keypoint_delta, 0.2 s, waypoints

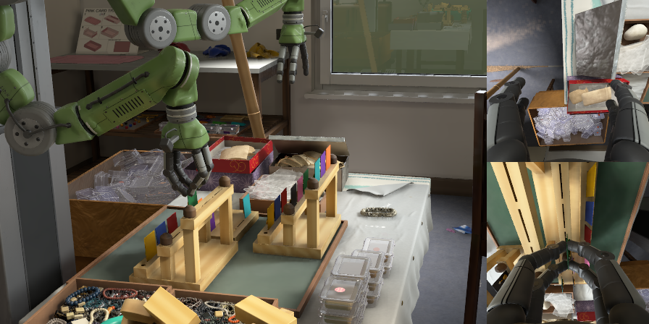R -123 450 1418, 6 99 10, -94 2 34, 0, tips 18 -7 146, 18 5 146, -18 7 146, -18 -6 146. L 137 327 2090, 0 100 0, -35 0 -94, 126, tips 18 74 147, 18 -74 147, -18 -74 147, -18 74 147. Base. Camera 621, -1 27 96, 100 3 0

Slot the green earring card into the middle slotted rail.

R501501499503499500504500500t500510495i500485492m500484492r500514493 L500500500500500500500500500 B500500500
